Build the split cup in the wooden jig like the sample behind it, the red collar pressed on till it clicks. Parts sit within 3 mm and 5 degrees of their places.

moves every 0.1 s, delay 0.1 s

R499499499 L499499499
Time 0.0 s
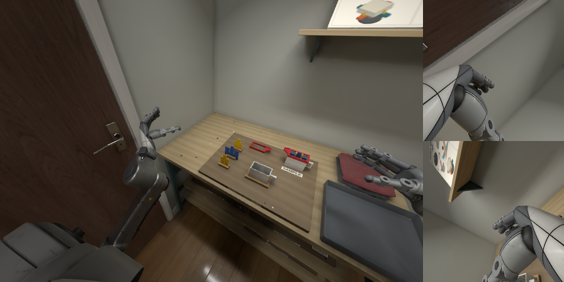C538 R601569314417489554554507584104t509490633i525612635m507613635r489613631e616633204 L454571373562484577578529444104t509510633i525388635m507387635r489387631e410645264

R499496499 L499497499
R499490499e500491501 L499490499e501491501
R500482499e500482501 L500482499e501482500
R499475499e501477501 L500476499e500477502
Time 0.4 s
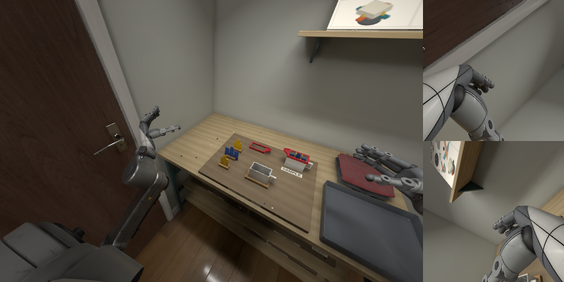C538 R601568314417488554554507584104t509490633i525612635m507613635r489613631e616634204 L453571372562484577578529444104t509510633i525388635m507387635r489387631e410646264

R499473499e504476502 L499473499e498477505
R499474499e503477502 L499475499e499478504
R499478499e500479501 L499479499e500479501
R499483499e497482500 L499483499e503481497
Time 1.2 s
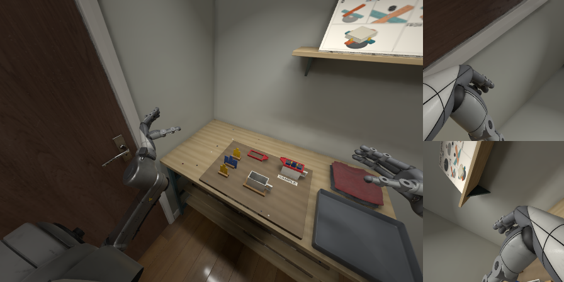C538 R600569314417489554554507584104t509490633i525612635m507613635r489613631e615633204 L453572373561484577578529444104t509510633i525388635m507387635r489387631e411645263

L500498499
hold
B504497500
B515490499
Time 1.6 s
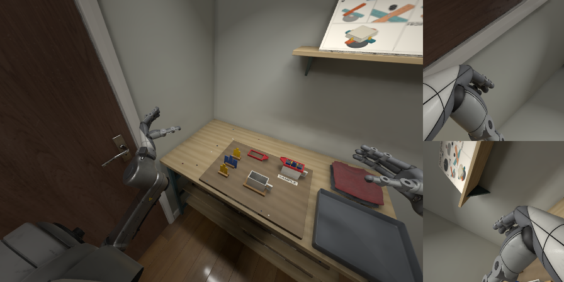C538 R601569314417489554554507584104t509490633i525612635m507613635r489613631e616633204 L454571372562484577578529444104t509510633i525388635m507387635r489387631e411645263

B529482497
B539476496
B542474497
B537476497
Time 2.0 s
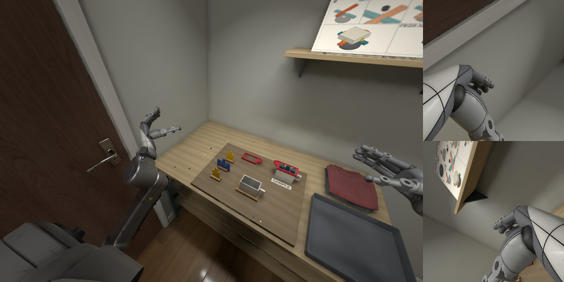C538 R601569314417489554554507584104t509490633i525612635m507613635r489613631e614633203 L454571373562484577578529444104t509510633i525388635m507387635r489387631e409645262

B527482498
B513492499
hold
hold
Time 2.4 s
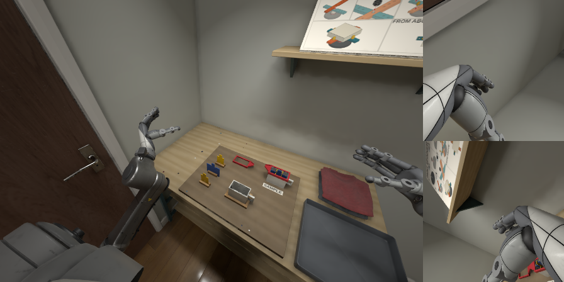C538 R600569313417488554553507584104t509490633i525612635m507613635r489613631e614633203 L453571372561484577578529444104t509510633i525388635m507387635r489387631e408645262

hold
hold
hold
hold
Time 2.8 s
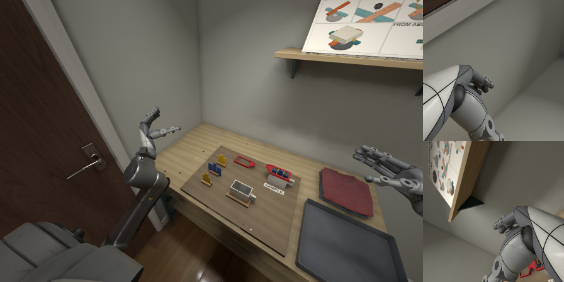C538 R601569314417489554554507584104t509490633i525612635m507613635r489613631e616633204 L454571373562484577578529444104t509510633i525388635m507387635r489387631e411645263

hold
hold
hold
hold
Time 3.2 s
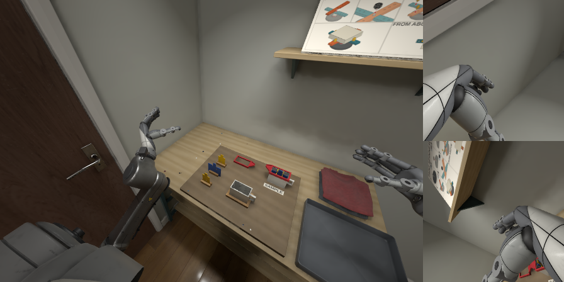C538 R601569314417489554554507584104t509490633i525612635m507613635r489613631e616633204 L454571372561484577578529444104t509510633i525388635m507387635r489387631e411645264

Li499500500m500504500
Li497500500m499525496r499517501
Li494500500m499554477r499546491
Li493500500m500555459r500565460
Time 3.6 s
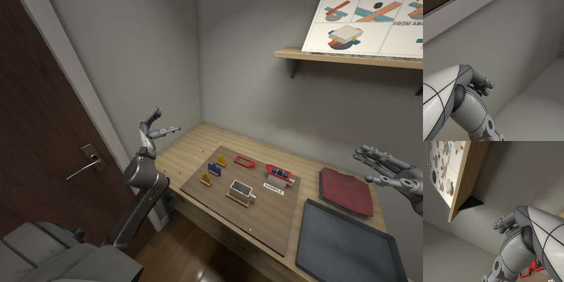C538 R601569314417488554554507584104t509490633i525612635m507613635r489613631e616633204 L454571372562484577578529444097t509510633i523388635m506407633r488399632e411645263

Lm501532456r501546444
Lm501511474r502518455
Lm501503490
Lm500501494r500500494
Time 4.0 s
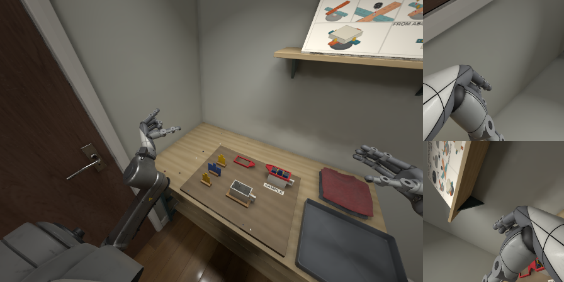C538 R601569314417489554554507584104t509490633i525612635m507613635r489613631e616633204 L454571372562484577578529444073t509510633i517389635m506452586r489457575e411645263

L500500499t500497501i499501501m500500495r500500498
L507506499t501494501i500505501
L517515499t502491501i500508501
L524520499500500501500t502490500i500509500
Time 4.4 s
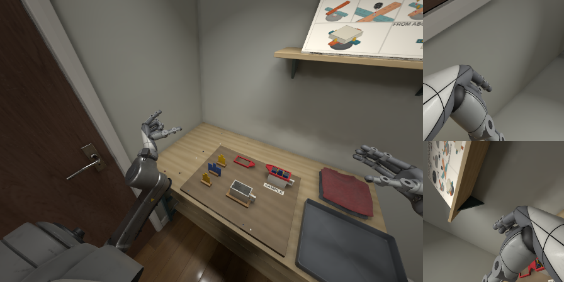C538 R601569314417489554554507584104t509490633i525612635m507613635r489613631e616633204 L456573373561484577578529444066t509505634i516393635m507453580r489457571e413645263

L525521499500500504500t502491500i500510500e522508491
L524520499498502510500t502491500i500510500e499500498
L523519500496503518500t502491500i500510500e476492508
L522518500496503524500t502490500i500510500e460484519
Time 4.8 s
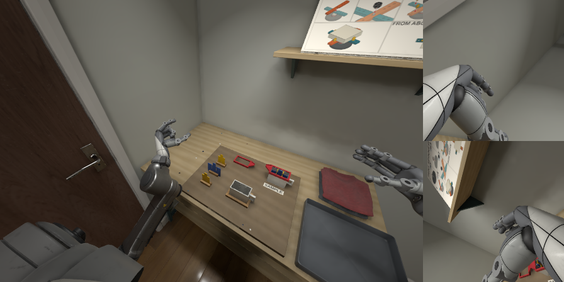C538 R601569314417488554554507584104t509490633i525612635m507613635r489613631e615633204 L467583373564492577574536443047t511493634i517407636m507453580r489457571e420649260

L522518500495503528500t502491500i500510500e453477529
L522516500494503530500t502491500i500510500e454472537
L523515500494504531500t502492500i500511500e459468543
L522515499494504530500t501493500i500511500e468467546
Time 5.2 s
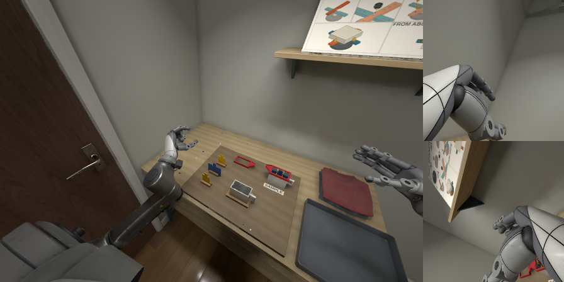C538 R601569314417489554554507584104t509490633i525612635m507613635r489613631e616633204 L477592373563525574552557436029t513481634i517420636m507453580r489457571e403640270

L521514499494504530500t501492500i499506500e477467548
L519513500494503531500t501495500i500502499e487468549
L519513500494503531500t500492498i501512497m500500499r500500499e496470550
L520514499494504530500t500501500i500501500m500500501r500499500e504473549
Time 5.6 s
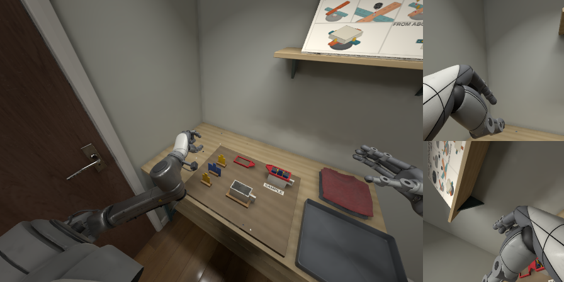C538 R601569314417489554554507584104t509490633i525612635m507613635r489613631e616633204 L486600373547557567520567429016t515473634i517428635m507453580r489457571e393627289

L520515500494504530500t500499501i499499501m500500501e512476547
L520515500494504531500t500492499i501506499m500500499e520479545
L520516499494503531500t502474492i504525491m500500497r500500497e527482543
L520517499494503530500t500500501i499497500m499500500r500501500
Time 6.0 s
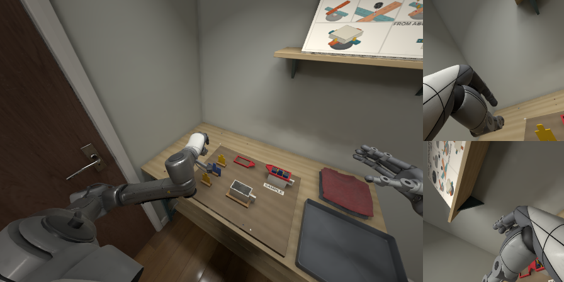C538 R601569314417489554554507584104t509490633i525612635m507613635r489613631e616633204 L493608374518578559486562423005t516466633i517436634m507453580r489456571e398617309

L520519500494503530500t498509502i498487503m500500501
L521521500494503530500
L521522500494503530500
L521525500494503529500e542490525
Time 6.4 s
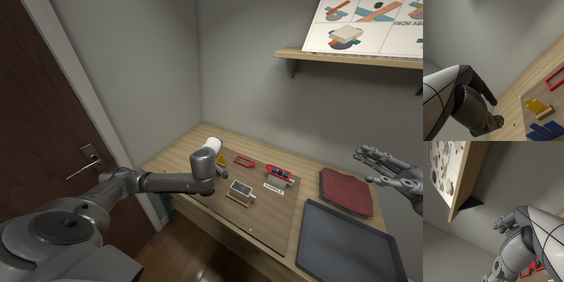C538 R601569314417489554554507584104t509490633i525612635m507613635r489613631e616633204 L501618374483584552459541419011t515469634i517430635m507453580r489457571e412612324

L521527499494503528500
L519527499495503524500
L517525499496502519500
L510517499497502512500
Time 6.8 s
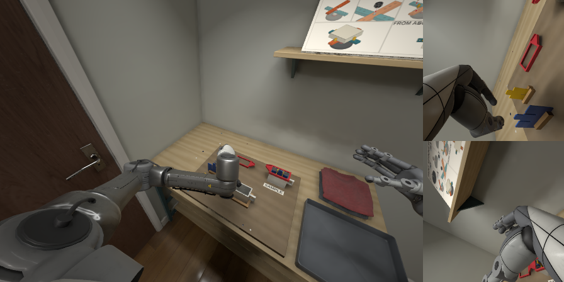C538 R600569314417488554554507584104t509490633i525612635m507613635r489613631e615633203 L508629374453575546444515419012t515470634i516430635m507453580r489457571e429609333

L503506499
hold
hold
L499499500
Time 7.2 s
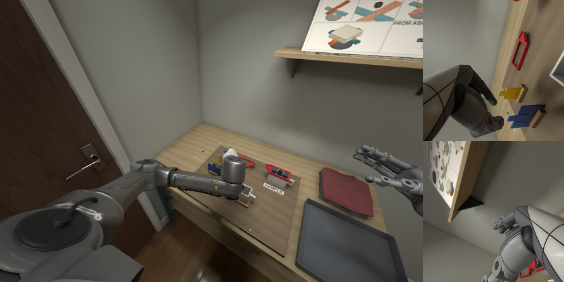C538 R600568314417488554554507584104t509490633i525612635m507613635r489613631e615633203 L510632374448572545442509419012t515470634i516430635m507453580r489457571e435610334

hold
L497502501t500498500i500502500
L492509506t501496500i500504500
L487515510
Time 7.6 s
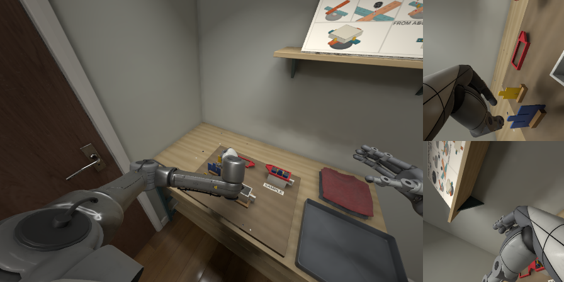C538 R600569314417488554554507584104t509490633i525612635m507613635r489613631e615633203 L509633374448573545442509419011t515469634i517431635m507453580r489457571e434610333

L485519511t500499500i500501500
L486520510t500495499i501505499m500500498r500499498e485500497
L490517508t500499500i500502500m500500501r500499500
L493511505t500497501i500503501m500500501r500500501
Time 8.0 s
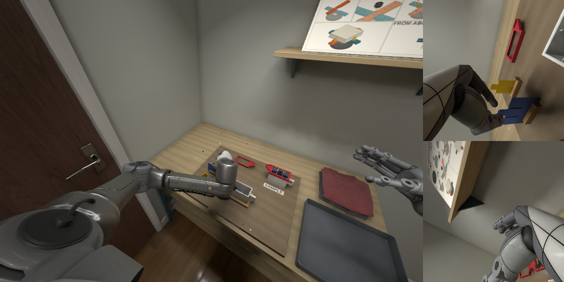C538 R601568314417488554554507584104t509490633i525612635m507613635r489613631e616633203 L504641379448573545442509419004t516464633i517436635m507453579r489456570e428610332

L497505502i500502501
Lt501496500i501505500
Lt501495500i501507500
Lt501495500
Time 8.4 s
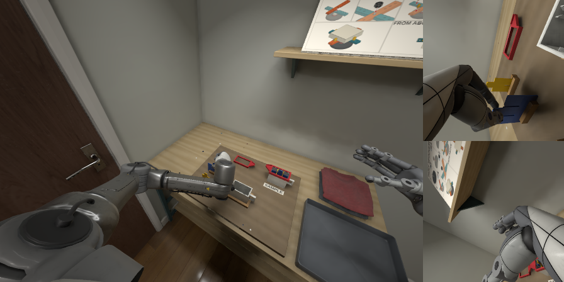C538 R600568314417488554554507584104t509490633i525612635m507613635r489613631e616633203 L503644380448573545442509419000t517461634i518439636m507453580r489457572e427611331

Lt501496500i501505499
Li500503499
Lt501496498i501507498m500500499r500500499
Lt501492497i502510497m500500496r500500497
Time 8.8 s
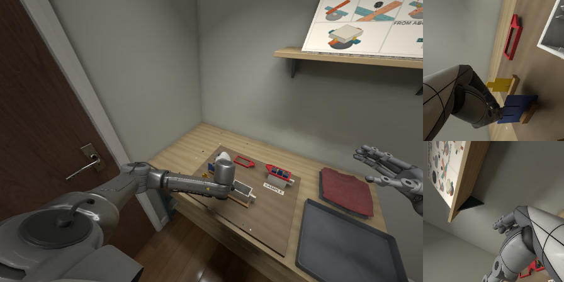C538 R600568314417488554554507584104t509490633i525612635m507613635r489613631e616633203 L503644380448573545442509419000t517458635i518442636m507453580r489457572e426611331

Lt501492497
Lt501491497i501509497m500500497r500500497
L498499499t501492497m500500497r500500497
Lt501492498m500500497r500500497
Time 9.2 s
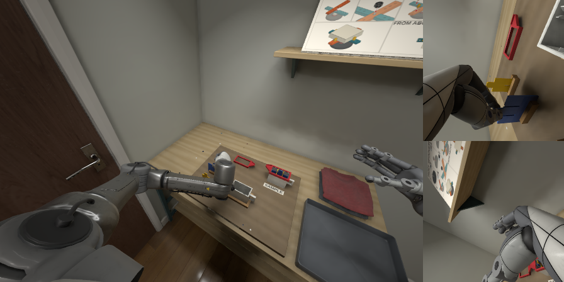C538 R600568314417488554554507584104t509490633i525612635m507613635r489613631e616633203 L503644380448573545442509419000t517458634i518444636m507453576r489457568e427611331

hold
Li501508498m500500497r500499497
hold
L499498499t501491497m500500497r500499497
L499487499
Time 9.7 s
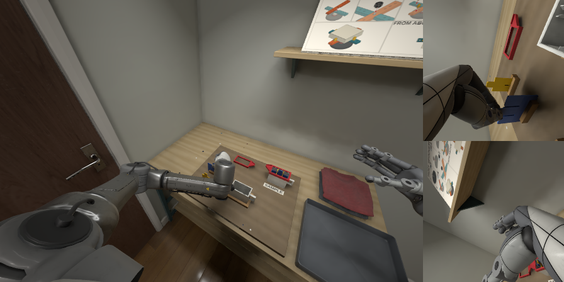C538 R600568314417488554554507584104t509490633i525612635m507613635r489613631e616633204 L503644380448573545442509419000t517459635i518445635m507453572r489456564e426611331

L500474498t501491497i501507498m500499498r500499498
L506462491499500499500
L514456482e519490511
L525462470499500498500e532495509
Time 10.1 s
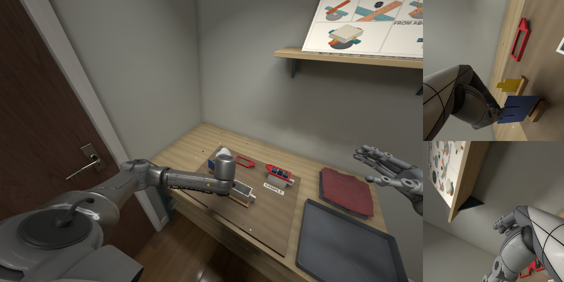C538 R600568314417488554554507584104t509490633i525612635m507613635r489613631e616633203 L504634379449573545442509419000t517459634i518445636m507452569r489455561e428608333

L534475460498500497500e543507502
L536487459498501497500e556548468
L530494464499500498500e562572438
L523500467499499499500e558559435
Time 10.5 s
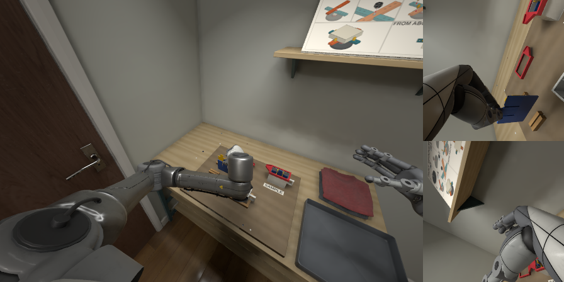C538 R600569314417488554554507584104t509490633i525612635m507613635r489613631e615633203 L518622364453577544441510420000t517458634i518444636m507452569r489454561e445616330

L524500466499499500500e551537445
L527500466500499499500e547523453
L522500474e534513466
L513500483500500500500e520507480
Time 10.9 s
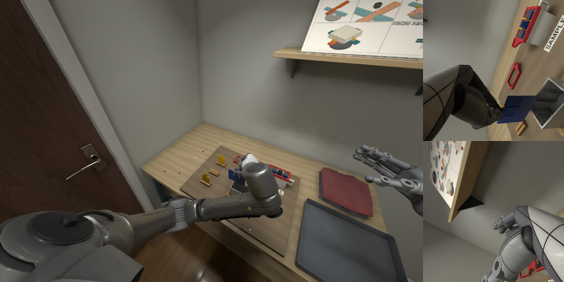C538 R600569314417488554554507584104t509490633i525612635m507613635r489613631e615633204 L529622350454578542442510419000t517458634i518444636m507452569r489454561e468635306

L505500492e509502491
hold
L499499499
hold
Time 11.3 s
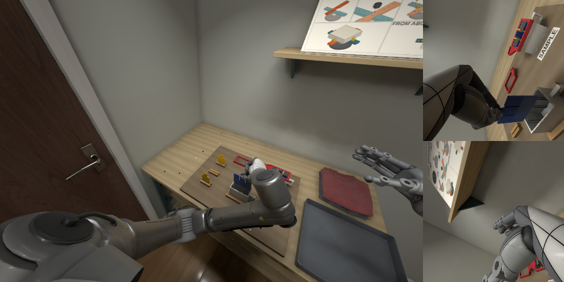C538 R600569314417488554554507584104t509490633i525612635m507613635r489613631e615633204 L533623346454578542442510419000t517458634i518444636m507452569r489454561e473636301

L499499499
L500502500500499500500
L501505501500497500500
L500506501
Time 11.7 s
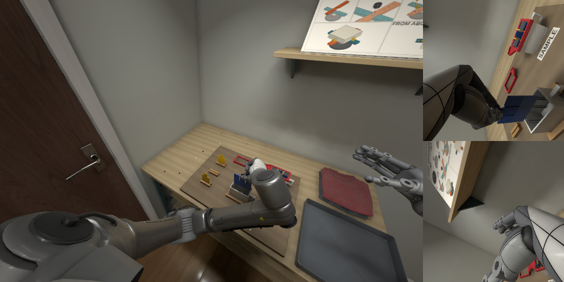C538 R600569314417488554554507584104t509490633i525612635m507613635r489613631e615633204 L533623346454578542443510418000t517458634i518444636m507452569r489454561e474636301

L499506500
L497506501
L495506502
L497507501500500501500
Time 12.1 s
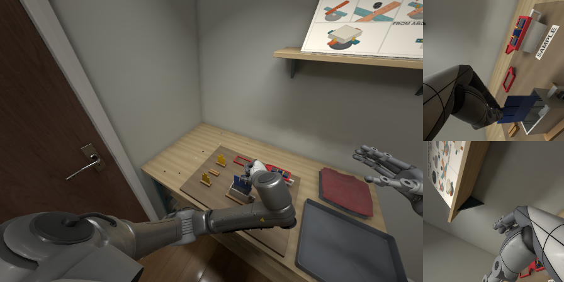C538 R600569314417488554554507584104t509490633i525612635m507613635r489613631e615633204 L533626346453578541445510417000t517458634i518444636m507452569r489454561e473637300

L500506499502500503500
L502506497503500505500
L503508496503500505500
L502506497502500503500
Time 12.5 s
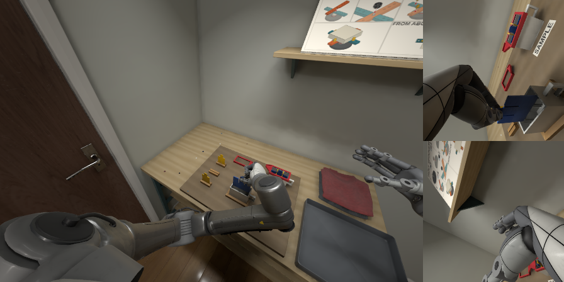C538 R600569314417488554554507584104t509490633i525612635m507613635r489613631e615633204 L533629346449575542444509417000t517458634i518444636m507452569r489454561e472638299

hold
hold
L499508499
L499517499
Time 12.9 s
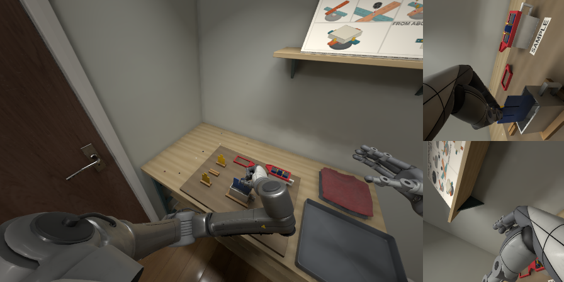C538 R600569314417488554554507584104t509490633i525612635m507613635r489613631e615633204 L534631346447573543444509418000t517458634i518444636m507452569r489454561e472638299

L499522500
L498523500
L498518499
L499513499t501493498i501505498r500499500
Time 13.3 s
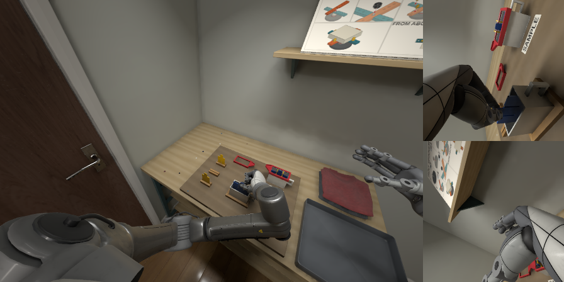C538 R600569314417488554554507584104t509490633i525612635m507613635r489613631e615633204 L534639346447573543444509418000t517458634i518444636m507452569r489454561e469640296

Lt500498499i500502499r500499500
Lt500501500i500500501r500501500
L499498500r500501500
L499497500500499500500t500501500i500500499
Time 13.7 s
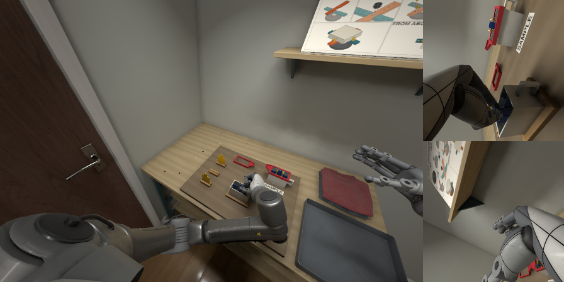C538 R600569314417488554554507584104t509490633i525612635m507613635r489613631e615633204 L534643346447573543444509418000t517459634i518443636m507452569r489454561e468641295

Lt500501500i500499500
L499498499t499502500i499495500
Lt499506500i498484501m500501503r500501503
Lt499507499i498484498m500500506r500501506
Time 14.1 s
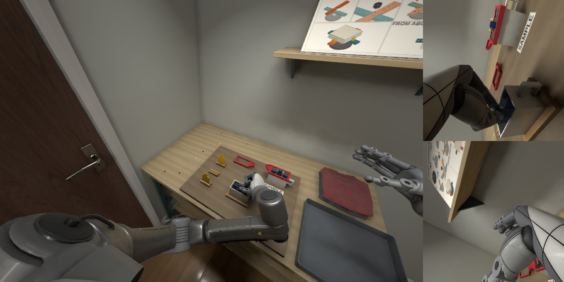C538 R600569314417488554554507584104t509490633i525612635m507613635r489613631e615633204 L534642346447573543445508417000t516462635i518445635m507452569r489455561e468641295

Lt499503499i499493498m500502505r500501506
Lt500499500i500500499m500502505r500501506
Lt500497500i500502501m500501504
Lr500500503
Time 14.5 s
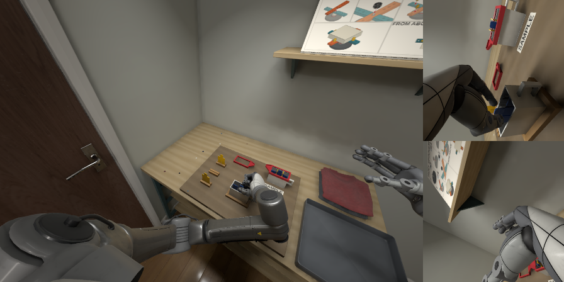C538 R600569314417488554554507584104t509490633i525612635m507613635r489613631e615633204 L534642346447573543445509417008t516467634i517432635m507454575r489456568e468641295

L497494500t500504500i500497500m500499502
L491479502m500499502
L480469506500501499500
L463474512e476498515
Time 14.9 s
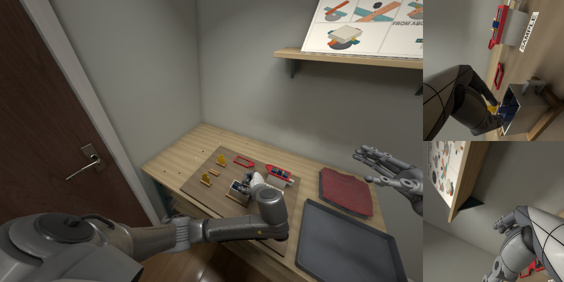C538 R600569314417488554554507584104t509490633i525612635m507613635r489613631e615633204 L533638346447573543445509417010t515468634i517431635m507453579r489456571e468640296

L448485517499501498500e459502513
L441493520499501498500e453508498
L442497519500501498500e456510487
L450498516500501499500e459506489
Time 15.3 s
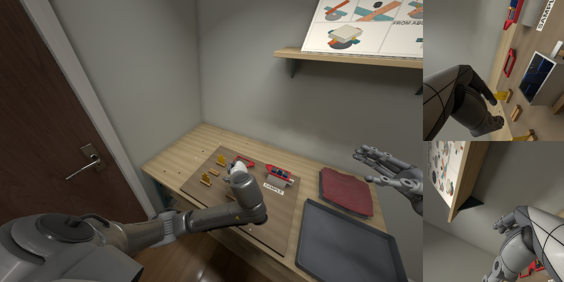C538 R600569314417488554554507584104t509490633i525612635m507613635r489613631e615633204 L513631353450575543443509418012t515469634i517430635m507453580r489456571e453641299

L461499512e467501495
L479500506e482499499
hold
hold
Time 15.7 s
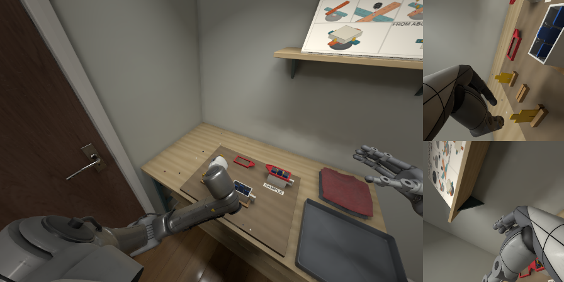C538 R601569314417488554554507584104t509490633i525612635m507613635r489613631e616633204 L497631358452576544442510419012t515469634i517430635m507453580r489456571e440643295

hold
L496508504t500498500i499501500
L492517508500501499500t501495500i500504500
L489522510
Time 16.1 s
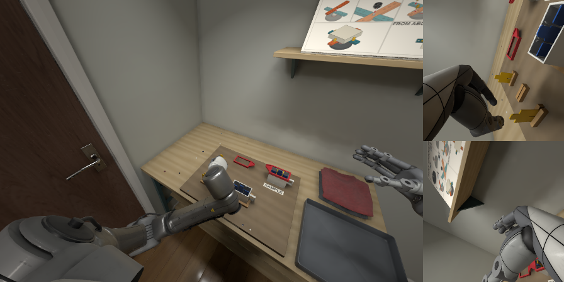C538 R600569314417488554554507584104t509490633i525612635m507613635r489613631e615633204 L497632359451576544442510419011t515469634i516430635m507453580r489456571e439643295

L489521509t500497499
L491518507t501493498i501506498m500500497r500500497
L493513505t500499500i500502500m500500501r500500501
L496507503t500499501i500502501r500500501
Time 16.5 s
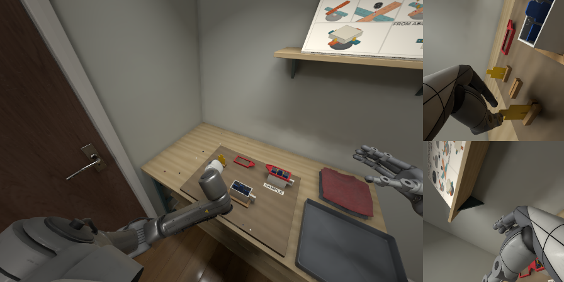C538 R601569314417489554554507584104t509490633i525612635m507613635r489613631e616633204 L493641363452576544442510419003t516463633i517435635m507453579r489456570e432644291

Lt500500501
Lt500497501i500504501
L499499499t501496500i501505500
Lt501496500i501507499
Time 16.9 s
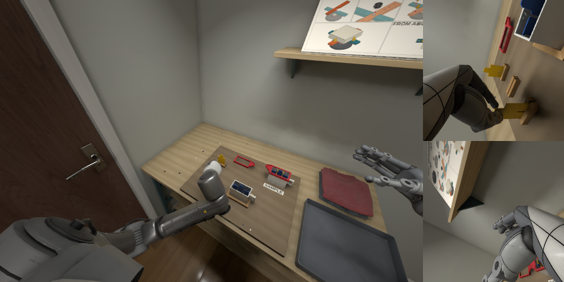C538 R601569314417488554554507584104t509490633i525612635m507613635r489613631e615633204 L492643364452576544442510419000t517461634i517438636m507453581r489456571e430644290

Lt501495500
Lt500499500i500502500
Lt500496498i500504498m500500499r500500499
L499497499t500493497i501509497m500500496r500500497
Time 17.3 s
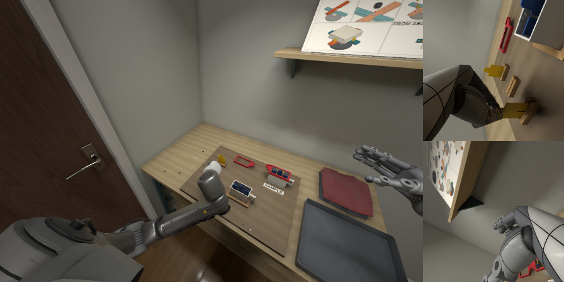C538 R601569314417488554554507584104t509490633i525612635m507613635r489613631e615633204 L492643364452576544442510419000t517458635i518442636m507453581r489456571e430644290

L499487499t500493497i501507497r500500497
L500475499500502500500t500493498i501507498m500500496r500500497
L504465496499512500500t500493498m500500497r500500497e498491520
L509460493498522500500t500493498m500500497r500500497
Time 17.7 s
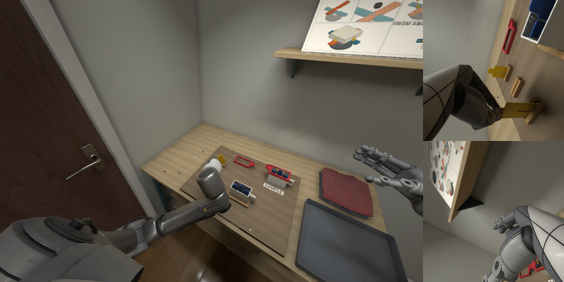C538 R601569314417488554554507584104t509490633i525612635m507613635r489613631e615633204 L493638363453576545441510420000t517458634i518443635m507453576r489456568e432643292

L515465489498528500500t500493498m500500497r500500497
L520474487498530499500
L522482487498530499500t500493498m500500497r500499497
L523487487498531499500
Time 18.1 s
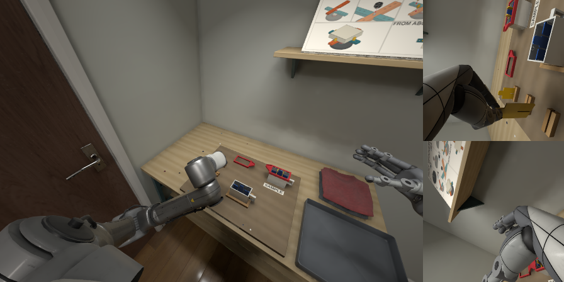C538 R601568314417488554554507584104t509490633i525612635m507613635r489613631e616633204 L500624360472577557415508447000t517458634i518443636m507453572r489456564e427638301

L524492487497531499500t500493497m500499497
L524494487497531499500t500493497r500499499
L524496487497531499500
L524498487497531499500
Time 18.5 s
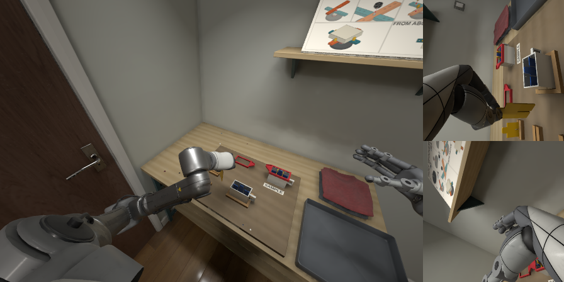C538 R601568314417488554554507584104t509490633i525612635m507613635r489613631e616633204 L512620355499579561401507490000t517458634i518444636m507452569r489455562e420631308

L526498487497530498500
L528499486497530498500
L530499486497528499500
L530499487498525499500
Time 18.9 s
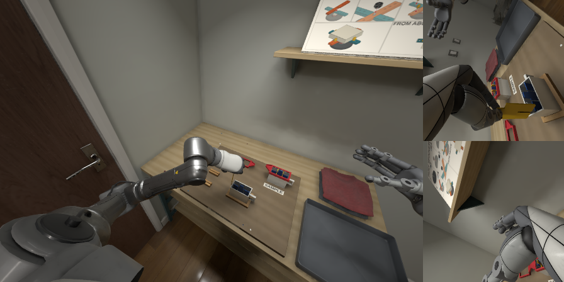C538 R601568314417488554554507584104t509490633i525612635m507613635r489613631e616633204 L525619349526581553406508533000t517458634i518444636m507452569r489454561e416622317

L523499489498517499500
L514499493498510499500
hold
L501500498
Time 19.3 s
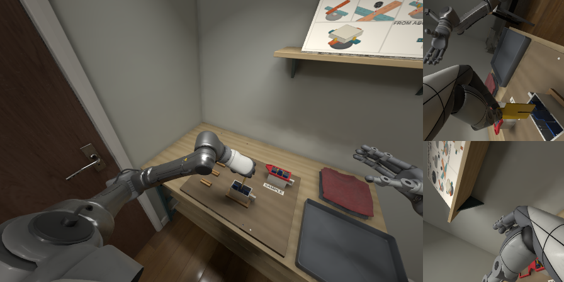C538 R600569314417488554554507584104t509490633i525612635m507613635r489613631e615633203 L535619344539582542418510556000t517458634i518444636m507452569r489454561e419616325

L499500499
hold
L499500500
L499506500500499498500
